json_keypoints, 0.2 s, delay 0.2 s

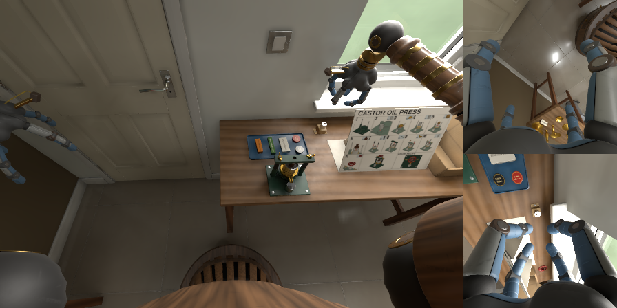R 737 -498 269, 20 -6 -98, 60 -78 17, 47, tips 0 -34 179, 34 0 178, 0 33 178, -33 0 179. L 500 609 316, 0 0 -100, 0 -100 0, 195, tips 0 110 179, 110 0 179, 0 -110 179, -110 0 179. Base. Camera 105 -3 855, 54 -3 -84, -5 -100 0
{"right": {"points": [713.3, -490.9, 386.6, 716.7, -472.1, 263.5, 757.1, -524.7, 275.0], "thumb": [0.0, -33.8, 178.5], "index": [33.8, 0.1, 178.5], "middle": [0.2, 33.2, 178.5], "ring": [-33.4, -0.3, 178.7]}, "left": {"points": [500.2, 608.6, 435.5, 500.0, 500.8, 315.6, 499.9, 716.2, 315.4], "thumb": [0.0, 109.8, 178.8], "index": [109.8, 0.0, 178.8], "middle": [0.0, -109.8, 178.8], "ring": [-109.8, 0.0, 178.8]}, "base": [0.0, 0.0, 0.000]}

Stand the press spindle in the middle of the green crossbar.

{"right": {"points": [730.5, -506.9, 299.9, 741.8, -492.5, 176.6, 785.1, -541.4, 193.3], "thumb": [0.0, -33.9, 178.5], "index": [33.9, 0.1, 178.5], "middle": [0.2, 33.3, 178.4], "ring": [-33.6, -0.3, 178.7]}, "left": {"points": [500.2, 608.6, 435.4, 500.1, 500.8, 315.5, 500.0, 716.2, 315.3]}, "base": [0.1, 0.0, 0.000]}
